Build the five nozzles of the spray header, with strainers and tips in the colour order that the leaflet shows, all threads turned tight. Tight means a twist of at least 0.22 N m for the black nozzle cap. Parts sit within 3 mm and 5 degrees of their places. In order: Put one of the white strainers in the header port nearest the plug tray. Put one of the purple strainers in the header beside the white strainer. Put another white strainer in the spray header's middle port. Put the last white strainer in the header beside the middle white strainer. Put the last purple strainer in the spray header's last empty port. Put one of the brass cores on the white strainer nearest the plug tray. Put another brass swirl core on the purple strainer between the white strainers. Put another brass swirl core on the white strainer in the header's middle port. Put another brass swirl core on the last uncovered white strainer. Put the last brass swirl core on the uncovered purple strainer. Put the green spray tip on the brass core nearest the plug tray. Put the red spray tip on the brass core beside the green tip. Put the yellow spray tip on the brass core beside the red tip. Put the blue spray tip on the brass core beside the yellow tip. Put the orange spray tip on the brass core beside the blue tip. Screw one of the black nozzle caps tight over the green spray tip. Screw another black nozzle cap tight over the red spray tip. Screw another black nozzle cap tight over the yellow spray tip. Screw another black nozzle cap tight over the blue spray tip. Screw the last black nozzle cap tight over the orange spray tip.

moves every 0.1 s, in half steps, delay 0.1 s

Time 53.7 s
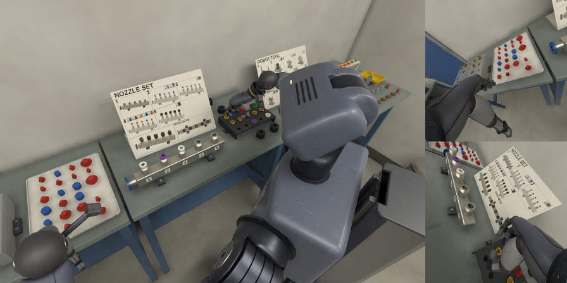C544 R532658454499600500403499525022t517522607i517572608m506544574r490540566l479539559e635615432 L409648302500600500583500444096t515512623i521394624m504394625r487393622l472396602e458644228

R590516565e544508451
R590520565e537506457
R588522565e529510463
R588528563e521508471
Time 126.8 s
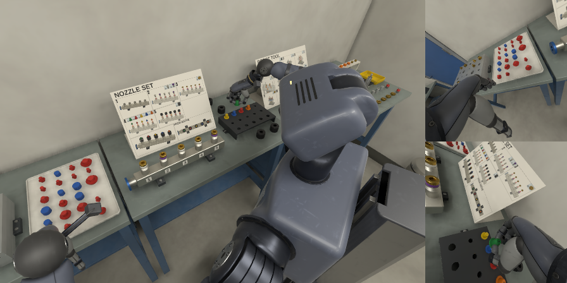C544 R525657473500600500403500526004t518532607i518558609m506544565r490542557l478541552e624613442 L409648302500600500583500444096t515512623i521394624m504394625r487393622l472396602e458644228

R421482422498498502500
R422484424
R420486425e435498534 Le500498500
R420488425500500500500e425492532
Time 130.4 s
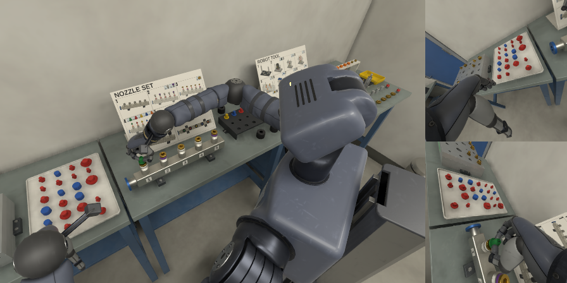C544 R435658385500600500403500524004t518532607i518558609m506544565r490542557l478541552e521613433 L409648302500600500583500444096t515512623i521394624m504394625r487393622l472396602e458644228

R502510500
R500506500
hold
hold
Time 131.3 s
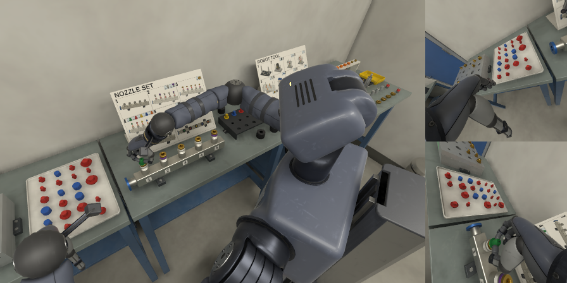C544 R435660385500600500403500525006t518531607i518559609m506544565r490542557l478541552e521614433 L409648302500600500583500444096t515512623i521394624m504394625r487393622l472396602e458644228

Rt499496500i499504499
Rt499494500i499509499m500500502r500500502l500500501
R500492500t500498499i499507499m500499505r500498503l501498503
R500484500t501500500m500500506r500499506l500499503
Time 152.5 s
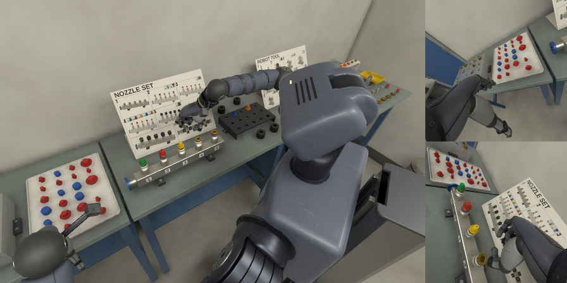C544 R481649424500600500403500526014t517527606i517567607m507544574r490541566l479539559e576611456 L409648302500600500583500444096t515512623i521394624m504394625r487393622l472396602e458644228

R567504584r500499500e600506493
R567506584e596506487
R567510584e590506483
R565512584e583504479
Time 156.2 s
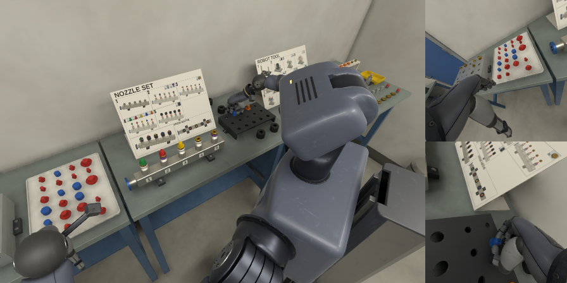C544 R528680486500600500403500526005t518532605i518560607m507544572r490540564l478539558e620614444 L409648302500600500583500444096t515512623i521394624m504394625r487393622l472396602e458644228

R500490500i500496499m500500497r500500497l501501498
R500480500i501496499m500500497l500500498
R498474498t501503499m500500497r500500497l500500498
R496462492
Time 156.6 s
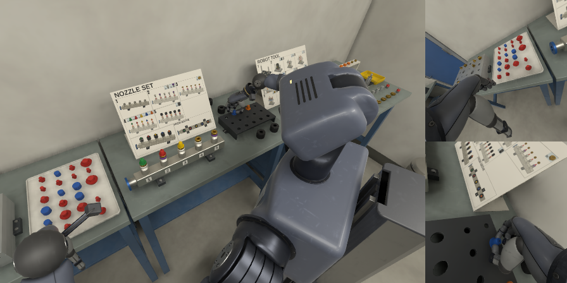C544 R528677486500600500403500526004t517533606i518559608m507544568r491540561l479540555e620614444 L409648302500600500583500444096t515512623i521394624m504394625r487393622l472396602e458644228

R489450482i501495498m500500497l500501498
R477440463m500501498r499501498
R462440443
R454446429
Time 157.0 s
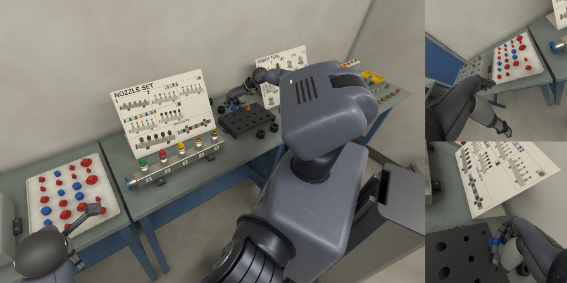C544 R525666480500600500403500526004t518533606i519559608m507544565r490540558l479541553e621613444 L409648302500600500583500444096t515512623i521394624m504394625r487393622l472396602e458644228

R450454424
R447462420i500496498r500502499l500501499
R445468418500498500500
R445474416
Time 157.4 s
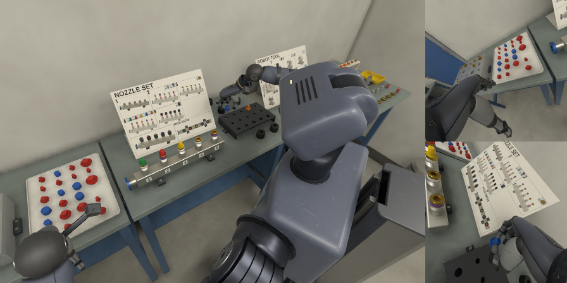C544 R516658466500600500403500526004t518533606i519559608m507545565r490541558l478541553e617613446 L409648302500600500583500444096t515512623i521394624m504394625r487393622l472396602e458644228

R445476414e451496524 Le500500498
R443480414e443492524
R443482416
R445488414498498500500
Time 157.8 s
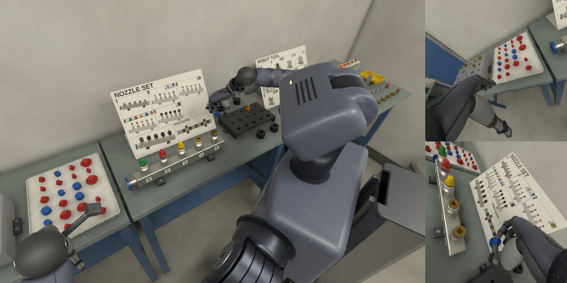C544 R502652445500600501403500525004t518533606i518559608m507545565r490542557l478542552e603613452 L409648302500600500583500444096t515512623i521394624m504394625r487393622l472396602e458644228

R445490414
R443496414
R445502418
R456512433e424496506
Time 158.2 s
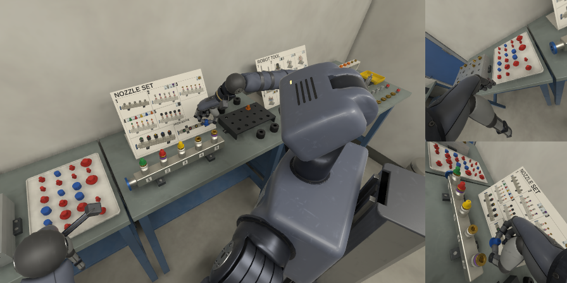C544 R491651427500600500403500524004t518533606i518559608m507545565r490542557l478542552e585613455 L409648302500600500583500444096t515512623i521394624m504394625r487393622l472396602e458644228

R470522453
R487526474
R498526492
R500518500
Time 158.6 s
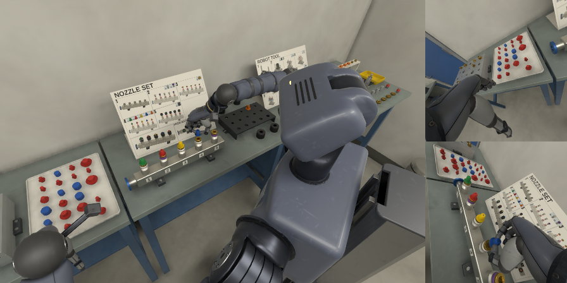C544 R485655418500600500403500525004t518533606i518559608m507545565r490542557l478542552e578614456 L409648302500600500583500444096t515512623i521394624m504394625r487393622l472396602e458644228

R500512500
R500506500
hold
hold
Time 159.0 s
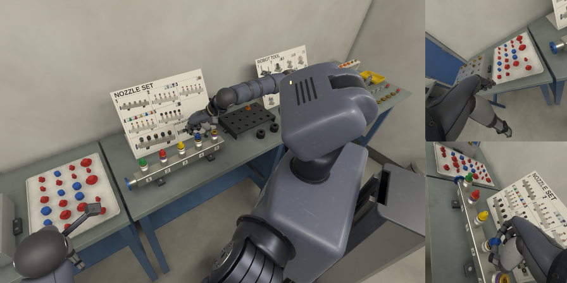C544 R485658418500600500403500524004t518533606i518559608m507545565r490542557l478542552e578615456 L409648302500600500583500444096t515512623i521394624m504394625r487393622l472396602e458644228

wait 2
R500500502
R500502502
R500506502
R500510500
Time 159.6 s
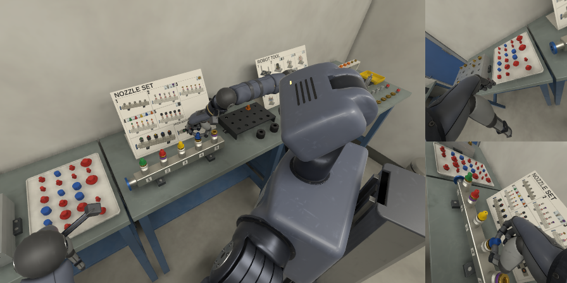C544 R485658418500600500403500524004t518533606i518559608m507545565r490542557l478542552e578615456 L409648302500600500583500444096t515512623i521394624m504394625r487393622l472396602e458644228

R500510500
R500510500
hold
hold
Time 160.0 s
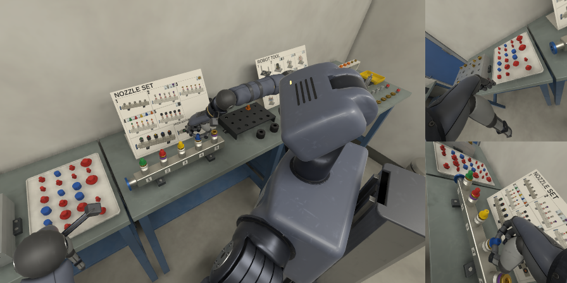C544 R485660419500600500403500524004t518533606i518559608m507545565r490542557l478542552e578616456 L409648302500600500583500444096t515512623i521394624m504394625r487393622l472396602e458644228

hold
R500500500500502500500t500501499i501498499
Rt500499500i500499500
R500500500500502500500t500498500i500501500
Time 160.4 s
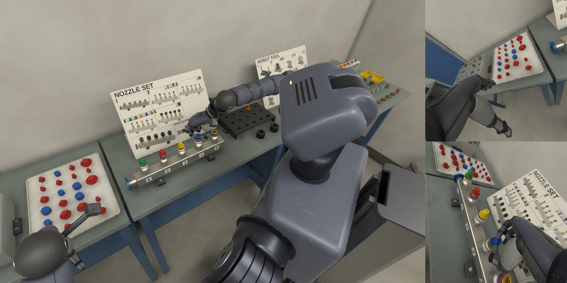C544 R485660419500600500403500525005t518532606i518559608m507545565r490542557l478542552e578616456 L409648302500600500583500444096t515512623i521394624m504394625r487393622l472396602e458644228

Rt500497501i499503500
Rt500496500i499504500
Rt499494501i499507500m500499502r500500502l500500502
R500492500t499497499m500499505r500498503l500498504
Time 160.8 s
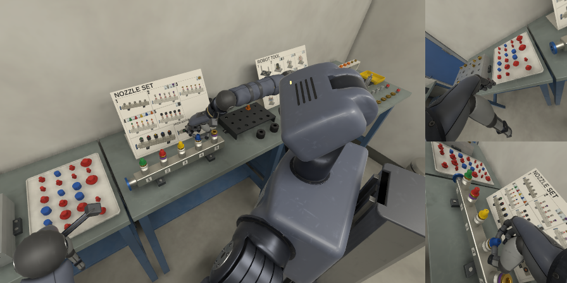C544 R485660419500600500403500526012t518528607i518564608m507544565r490542557l478542552e578616456 L409648302500600500583500444096t515512623i521394624m504394625r487393622l472396602e458644228

R500484500m500499507r500497504l500499503
R500472500m500500506r500498504l501498504
R502464502m500500504r500498503
R515462518r500500502l501499503
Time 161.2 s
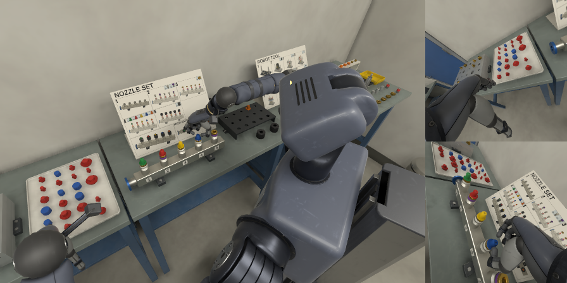C544 R485655419500600500403500526014t517526606i517567608m507544573r490540562l478539557e578614456 L409648302500600500583500444096t515512623i521394624m504394625r487393622l472396602e458644228

R531466539m500500502r500500502
R550474564r500500502l500500502
R565484580r500500502
R571494586
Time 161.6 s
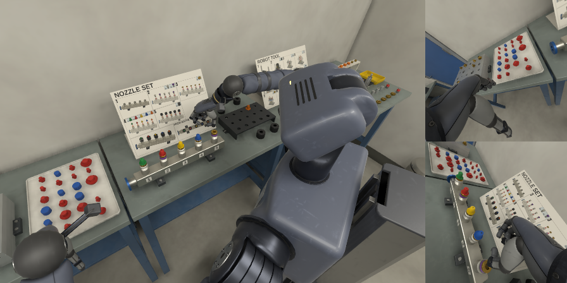C544 R495649431500600500403500526014t517526606i517567608m507543574r490539565l478539559e593613454 L409648302500600500583500444096t515512623i521394624m504394625r487393622l472396602e458644228

R571500586r500501501
R569502586
R569506586
R569510586
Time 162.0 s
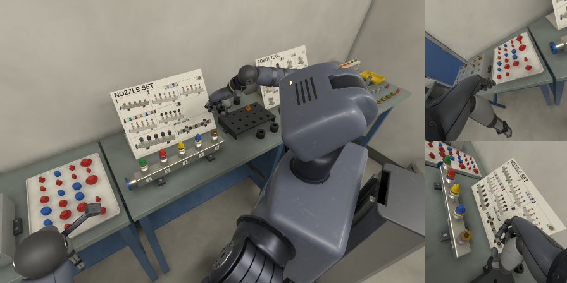C544 R509650449500600500403500526014t517526606i517567608m507543574r490540566l478539560e613613448 L409648302500600500583500444096t515512623i521394624m504394625r487393622l472396602e458644228

R569512588
R569516586500498498500
R569518586
R569522584
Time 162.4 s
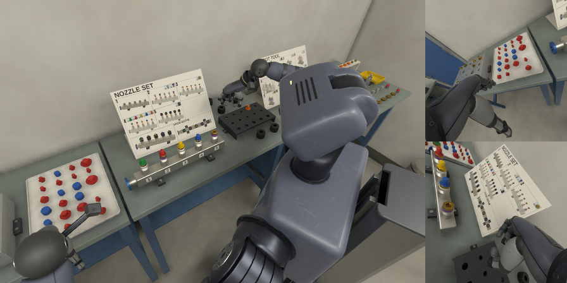C544 R524653468500600499403500525014t517526606i517567608m507543574r490540566l478539560e624612442 L409648302500600500583500444096t515512623i521394624m504394625r487393622l472396602e458644228

R567524584
R567530584e520504487
R565534582e512504494
R563542580e506502498
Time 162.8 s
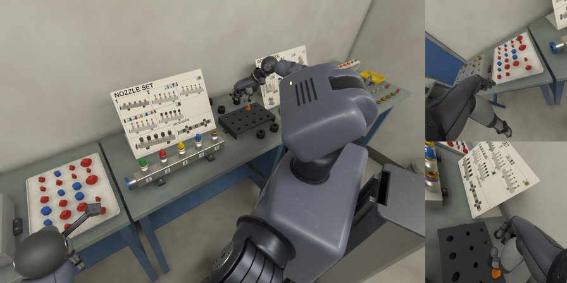C544 R538659486500600499403500525014t517526606i517567608m507543574r490540566l478539560e628613439 L409648302500600500583500444096t515512623i521394624m504394625r487393622l472396602e458644228

R558550572e500500502
R546560555e496502506
R529564537e494504506
R515556518502500500500
